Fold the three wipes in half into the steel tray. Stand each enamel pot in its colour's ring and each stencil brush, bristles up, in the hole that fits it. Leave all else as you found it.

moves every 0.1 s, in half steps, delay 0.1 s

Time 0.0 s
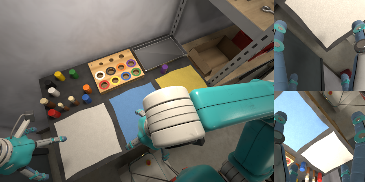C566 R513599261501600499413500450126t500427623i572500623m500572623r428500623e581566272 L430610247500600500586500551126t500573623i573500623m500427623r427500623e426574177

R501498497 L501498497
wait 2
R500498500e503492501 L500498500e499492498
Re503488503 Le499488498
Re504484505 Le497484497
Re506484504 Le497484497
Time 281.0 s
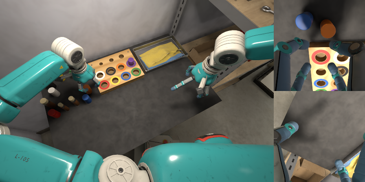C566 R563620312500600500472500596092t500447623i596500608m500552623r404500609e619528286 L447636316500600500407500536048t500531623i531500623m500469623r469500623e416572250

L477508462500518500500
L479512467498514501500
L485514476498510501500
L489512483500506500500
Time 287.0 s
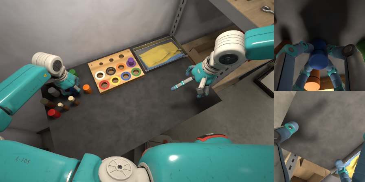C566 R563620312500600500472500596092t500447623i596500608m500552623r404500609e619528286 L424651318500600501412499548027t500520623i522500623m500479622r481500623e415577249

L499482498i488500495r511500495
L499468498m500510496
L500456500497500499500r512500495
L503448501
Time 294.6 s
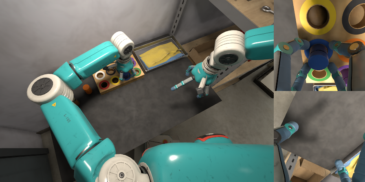C566 R563620312500600500472500596092t500447623i596500608m500552623r404500609e619528286 L488649340500600500405500532048t500531623i531500623m500469623r469500624e438595288

hold
L502484499
L502470499
L499458498
L494452496
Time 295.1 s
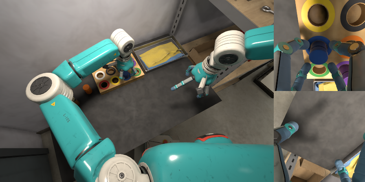C566 R563620312500600500472500596092t500447623i596500608m500552623r404500609e619528286 L488643340500600500405500532048t500531623i531500623m500469623r469500624e438593289

L479454489500498500500
L459460481500496500500
L446474475500496500500
L441490473500496500500
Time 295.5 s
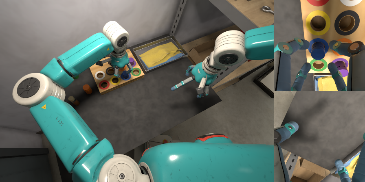C566 R563620312500600500472500596092t500447623i596500608m500552623r404500609e619528286 L481636337500600500405500530048t500531623i531500623m500469623r469500624e432588283

L439498474500496500500
L436498473500496500500
L434500471498496501500
L434500471500494500500
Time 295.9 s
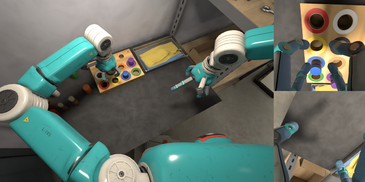C566 R563620312500600500472500596092t500447623i596500608m500552623r404500609e619528286 L466636331500600500404500527048t500531623i531500623m500469623r469500624e424585273

L436498471500494500500
L436498471500496500500
L436500473500496500500
L439502474500496500500
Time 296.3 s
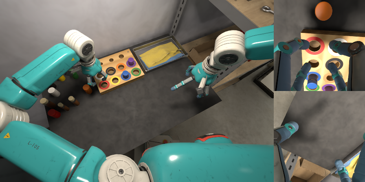C566 R563620312500600500472500596092t500447623i596500608m500552623r404500609e619528286 L452636325500600500403500523048t500531623i531500623m500469623r469500624e419580261

L447508477500496500500
L454514479
L467516485
L479512491
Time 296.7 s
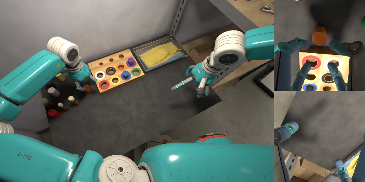C566 R563620312500600500472500596092t500447623i596500608m500552623r404500609e619528286 L442639321500600500402500522048t500531623i531500623m500469623r469500624e417577254

L489506493
L497500497500498500500
hold
hold
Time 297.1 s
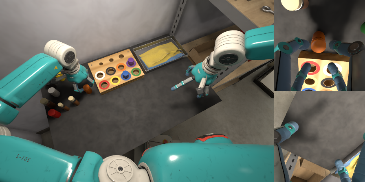C566 R563620312500600500472500596092t500447623i596500608m500552623r404500609e619528286 L441640320500600500402500521048t500531623i531500623m500469623r469500624e416577253

L499502498
L499508498
L500514496
L500518496
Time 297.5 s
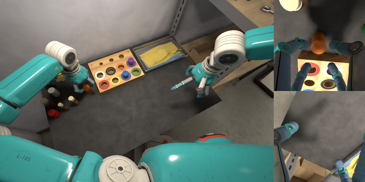C566 R563620312500600500472500596092t500447623i596500608m500552623r404500609e619528286 L440642320500600500402500521048t500531623i531500623m500469623r469500624e416577253

L501524497501502502500
L502528499
L499526498
L499520498
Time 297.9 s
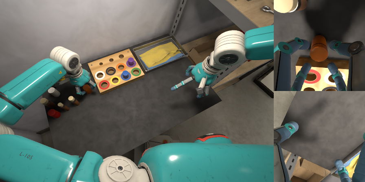C566 R563620312500600500472500596092t500447623i596500608m500552623r404500609e619528286 L440649320499600500402500522048t500531623i531500623m500469623r469500624e416580254

L499514498
L500510500
L500504500
hold
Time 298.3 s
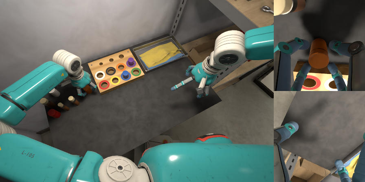C566 R563620312500600500472500596092t500447623i596500608m500552623r404500609e619528286 L440651320499600500402499522048t500531623i531500623m500469623r469500624e416581254

hold
Lt500496500i495500500m500504500r505500500
Lt500495500r506500500
Lt500495500i495500500m500504500r506500500
Lt500495500i494500500m500504500r506500500
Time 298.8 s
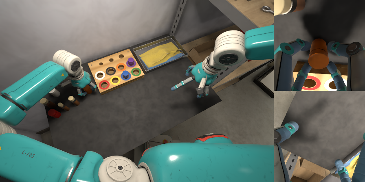C566 R563620312500600500472500596092t500447623i596500608m500552623r404500609e619528286 L440651320499600500402499522040t500526623i527500623m500472623r473500624e416581254

Lt500495500i495500500m500504500r506500500
Lt500495500i494500500m500504500r506500500
Lt500495500i494500499m500504500r506500499
Lt500495500i494500499m500504500r506500499
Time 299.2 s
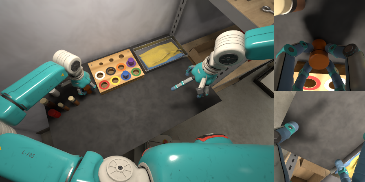C566 R563620312500600500472500596092t500447623i596500608m500552623r404500609e619528286 L440651320499600500402499522030t500521623i522500624m500477623r480500624e416581254

Lt500501500i499500499m500504500r501500499
Lm500505500
Lt500495498i494500498m500504499r506500498
Lt500490497i488500496m500507497r511500496
Lt500487495i484500493m500511494r515500493
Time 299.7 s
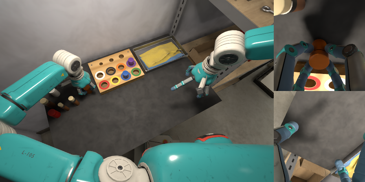C566 R563620312500600500472500596092t500447623i596500608m500552623r404500609e619528286 L440651320499600500402499522027t500520623i521500623m500479623r480500623e416581254

Lt500489495m500512494
hold
Li486501494
hold
L501496497
L501486497
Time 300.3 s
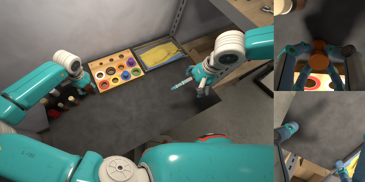C566 R563620312500600500472500596092t500447623i596500608m500552623r404500609e619528286 L440651320499600500402499522026t500519623i521500623m500480623r481500623e416581254

L499472498
L499460498
L500452500
L509448507
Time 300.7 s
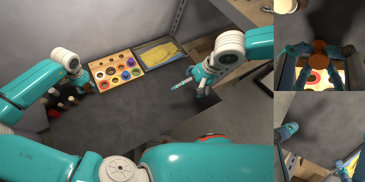C566 R563620312500600500472500596092t500447623i596500608m500552623r404500609e619528286 L440645320499600500402499522026t500519623i521500623m500480623r481500623e416578253

L518452515500502500500
L533466526
L544482537500504500500i486501494r514501494
L550492541
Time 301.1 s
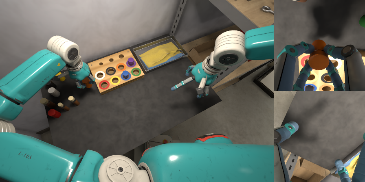C566 R563620312500600500472500596092t500447623i596500608m500552623r404500609e619528286 L446637324500600500403500523026t500519623i521500623m500480623r481500623e418580260

L549496539500504500500
L549498539502504499500i486501494r514501494
L549498539502504499500i486501494r514501494
L550496541500504500500i486501494r514501494e530514553
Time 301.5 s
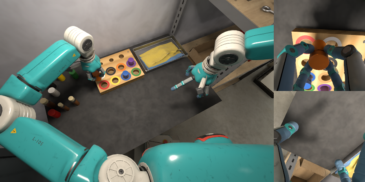C566 R563620312500600500472500596092t500447623i596500608m500552623r404500609e619528286 L457637333500600500403500526026t500519623i521500623m500480623r481500623e424586271

L550496543500504500500i486501494r514501494e536512555
L552498542500504500500i486502494r514502494e536512551
L551498541502504499500i486502494r514502494
L549498539502504499500i486502494r514502494
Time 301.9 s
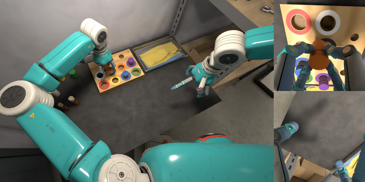C566 R563620312500600500472500596092t500447623i596500608m500552623r404500609e619528286 L468637343500600500404500529026t500519623i521500623m500480623r481500623e432588283

L549498539500504500500i486502494r514502494
L542504533i486502494r514502494
L536510529502502499500i486502494r514502494
L525510521i486502494r514502494
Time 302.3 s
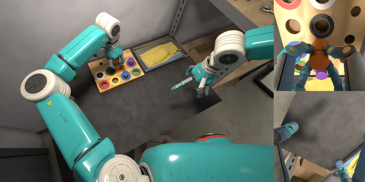C566 R563620312500600500472500596092t500447623i596500608m500552623r404500609e619528286 L478638351500600500405500531026t500519623i521500623m500480623r481500623e440590291

L518508513i486502494r514502494
L510504505i486502494r514502494
Li486502494r514502494
Li486502494r514502494
